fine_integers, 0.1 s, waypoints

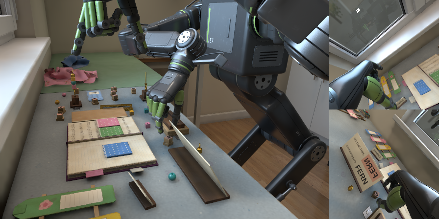R 338 181 55, 1 0 -100, 87 49 1, 22, tips 15 21 124, 15 73 125, 6 43 74, -10 40 66, -21 39 60. L 487 278 268, 0 0 -100, -100 0 0, 72, tips 15 12 123, 16 -105 124, 6 -43 74, -10 -40 66, -22 -39 60. Base. Camera 556 735 330, -33 -87 -36, -94 34 2
33789,18084,5503,15890,27024,34,2231,1497,2078,12418,1516,7283,12550,599,4335,7442,-988,4028,6610,-2124,3898,6000,48681,27764,26754,22200,-22186,1,7176,1515,1230,12299,1561,-10547,12382,607,-4345,7409,-1025,-4024,6637,-2157,-3903,5988,0,0,0

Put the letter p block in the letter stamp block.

33675,18066,5304,15917,27008,71,519,1596,3778,12118,1716,5583,12150,599,4335,7142,-989,4028,6410,-2124,3898,5800,48715,27735,26750,22212,-22194,6,7106,1509,1200,12308,1575,-10565,12422,606,-4344,7398,-1040,-4030,6700,-2127,-3914,5983,-34,-68,-2
